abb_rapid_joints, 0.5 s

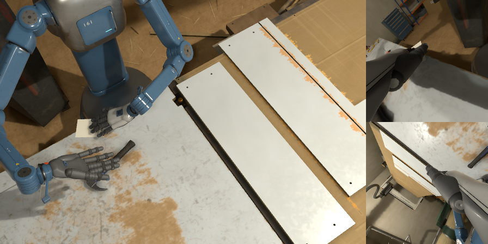R joints 63 55 -47 77 -38 76 -74, 803 -281 455, 4 91 42, 8 41 -91, 40, tips 79 147 105, 37 200 143, 6 218 145, -25 206 138, -56 171 126. L joints 32 14 -54 103 70 -85 -54, 480 -127 -24, -4 -6 -100, 47 88 -8, 42, tips 78 -147 105, 38 -205 137, 6 -217 146, -25 -205 138, -56 -171 126. Torso joints 380. Camera 1475 -268 1768, -41 21 -89, 53 85 -5
T_ROB_R: MoveAbsJ [62.7,54.6,-46.7,77.4,-37.8,75.6,-73.7], vmax, fine, tool0;
T_ROB_R: g_MoveTo 40.2;
T_ROB_R: Set_thumb [79.3,147.3,105.3];
T_ROB_R: Set_index [37.2,199.6,143.0];
T_ROB_R: Set_middle [6.2,218.0,144.7];
T_ROB_R: Set_ring [-25.0,205.7,138.3];
T_ROB_R: Set_little [-55.6,170.9,125.7];
T_ROB_L: MoveAbsJ [32.1,14.1,-53.5,102.9,69.9,-85.5,-53.6], vmax, fine, tool0;
T_ROB_L: g_MoveTo 42.1;
T_ROB_L: Set_thumb [78.4,-147.4,105.3];
T_ROB_L: Set_index [38.0,-204.9,136.8];
T_ROB_L: Set_middle [5.6,-216.8,146.2];
T_ROB_L: Set_ring [-25.0,-205.5,138.5];
T_ROB_L: Set_little [-56.0,-171.0,125.6];
Set_torso [379.6];

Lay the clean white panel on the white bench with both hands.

T_ROB_R: MoveAbsJ [62.7,54.6,-46.7,77.5,-37.9,75.6,-73.7], vmax, fine, tool0;
T_ROB_R: g_MoveTo 40.3;
T_ROB_R: Set_thumb [78.7,147.3,105.8];
T_ROB_R: Set_index [37.6,203.4,137.3];
T_ROB_R: Set_ring [-25.4,205.0,138.3];
T_ROB_R: Set_little [-56.3,174.0,120.8];
T_ROB_L: MoveAbsJ [35.4,14.9,-51.5,107.0,70.3,-89.1,-46.2], vmax, fine, tool0;
T_ROB_L: g_MoveTo 42.6;
T_ROB_L: Set_thumb [78.4,-147.4,105.2];
T_ROB_L: Set_index [38.3,-207.2,133.3];
T_ROB_L: Set_middle [6.3,-217.7,144.7];
T_ROB_L: Set_ring [-24.7,-205.1,138.8];
T_ROB_L: Set_little [-56.7,-174.1,120.7];
